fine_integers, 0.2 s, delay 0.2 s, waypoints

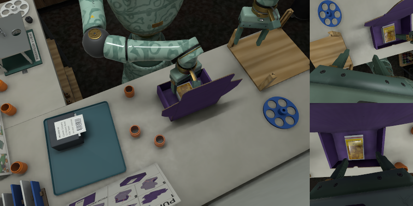R 528 -60 142, 7 2 -100, 13 -99 -1, 83. L 525 184 285, 15 -6 -99, -51 -86 -2, 70. Camera 851 -346 907, -36 18 -92, 42 91 1
52755,-5997,14151,-31158,-2058,-1160,8275,52455,18429,28513,30032,-8191,2506,7007

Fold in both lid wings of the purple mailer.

51846,-16904,19715,-28288,-10712,-2680,7175,54279,16847,25775,24959,-15617,3252,7007
